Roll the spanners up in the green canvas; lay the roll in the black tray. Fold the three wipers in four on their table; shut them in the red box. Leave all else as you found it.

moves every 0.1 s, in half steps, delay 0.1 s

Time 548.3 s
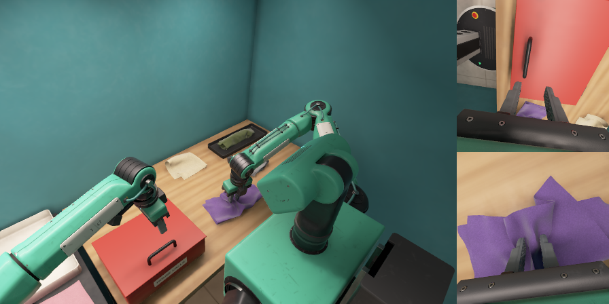C537 R517706441491598515584500554024e597626481 L460658371510599510432500573039e407616286

R503484499
R502472501500500500504
R502460501
R501450503
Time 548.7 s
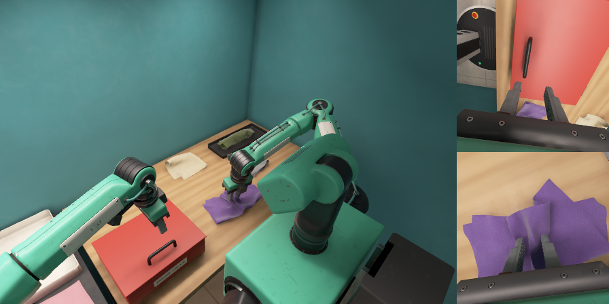C537 R517701442491598515584500554028e599623480 L460658371510599510432500573039e407616286

R502450505
R503456508498500499504
R502464514496500498500
R500468522496500498500e520486496
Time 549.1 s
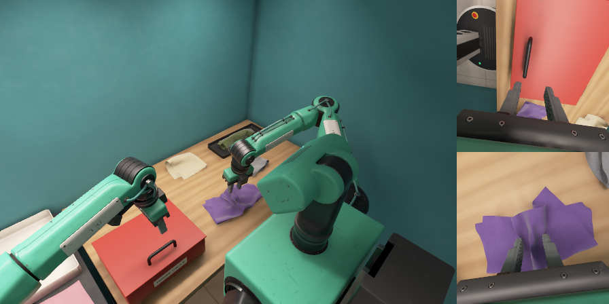C537 R517691444491599514584500554032e602620479 L460658371510599510432500573039e407616286

R502470532494500499500
R503472539494500499503
R501480543496500498500
R499484542496500498500
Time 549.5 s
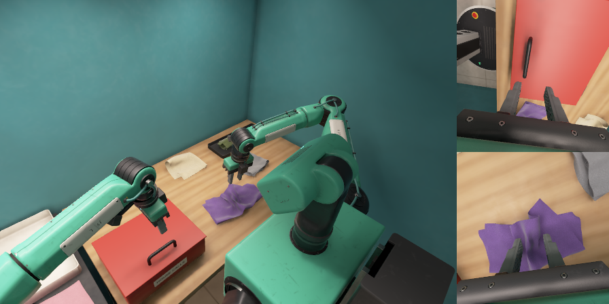C537 R517686452492599510584502554035e608619479 L460658371510599510432500573039e407616286

R501490534
R501494525498500499500
R501496512
hold
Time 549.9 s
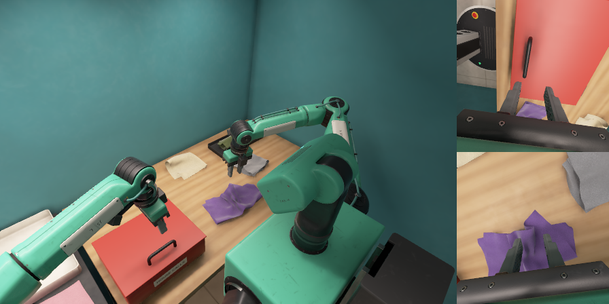C537 R517685458493599508584502554035e610620478 L460658371510599510432500573039e407616286

hold
R500506504498502499500
R499516511497504496500
R497526514495506496500
R497532516495508496500
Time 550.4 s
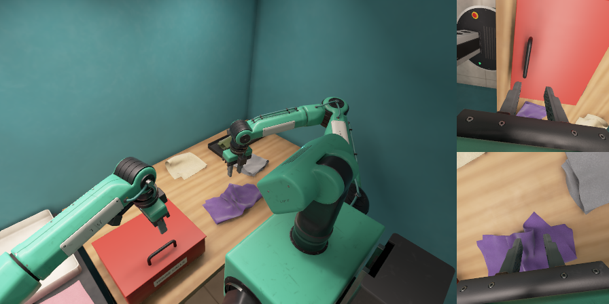C537 R517687460495600506585501552035e609622479 L460658371510599510432500573039e407616286

R498534517495508496500
R498534513495508496500e487510505
R498536508494508495500e482510505
R500538504494508495500e484514505
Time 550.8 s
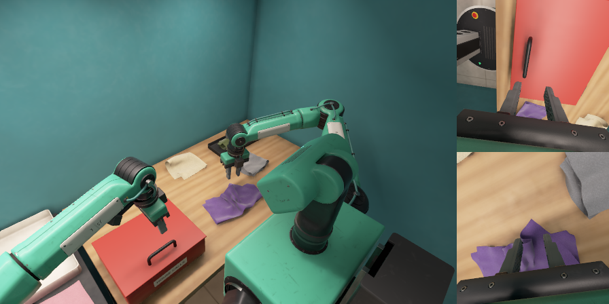C537 R516695463498600502588500547035e606624480 L460658371510599510432500573039e407616286

R498538504e487516505
R499536502e489516504
R500534500e489516504
R500530500e494512504
